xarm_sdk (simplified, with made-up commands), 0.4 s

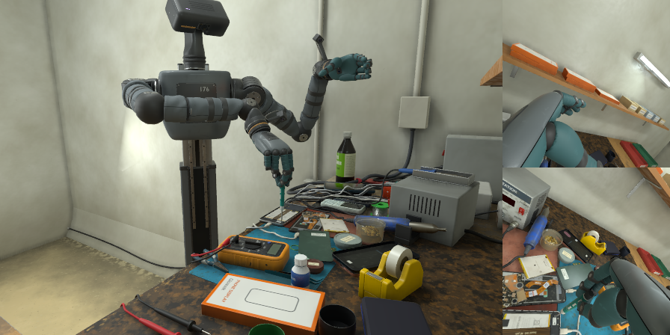R 393 195 123, 11 6 -99, 93 35 13, 1, tips 14 38 124, 25 55 126, 6 53 125, -10 43 56, -22 42 51. L 322 388 411, 79 -56 -24, -61 -76 -23, 96, tips 15 12 123, 21 -106 124, 4 -106 125, -13 -107 122, -28 -104 102. Camera 1174 -46 342, -96 20 -22, 20 98 -1
right.set_servo_cartesian([393.3, 195.0, 122.8, 172.7, -1.3, 110.5])
right.set_gripper_position(8)
right.move_thumb(14.0, 38.3, 123.6)
right.move_index(24.6, 55.3, 125.8)
right.move_middle(6.4, 53.2, 125.0)
right.move_ring(-10.4, 42.9, 56.1)
right.move_little(-21.7, 41.6, 50.7)
left.set_servo_cartesian([321.6, 387.6, 411.4, -137.0, -70.5, -80.3])
left.set_gripper_position(850)
left.move_thumb(15.0, 12.0, 123.1)
left.move_index(21.1, -105.6, 124.2)
left.move_middle(4.0, -106.2, 125.3)
left.move_ring(-12.6, -106.9, 121.5)
left.move_little(-28.1, -104.4, 102.2)

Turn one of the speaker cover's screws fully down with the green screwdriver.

right.set_servo_cartesian([392.1, 195.8, 122.1, 172.9, -0.8, 95.1])
right.set_gripper_position(0)
right.move_thumb(16.0, 47.3, 121.7)
right.move_index(22.5, 50.1, 123.7)
right.move_middle(6.3, 49.5, 123.6)
right.move_ring(-10.5, 43.1, 56.0)
right.move_little(-21.2, 41.7, 50.5)
left.set_servo_cartesian([321.6, 387.8, 411.3, -136.8, -70.5, -80.5])
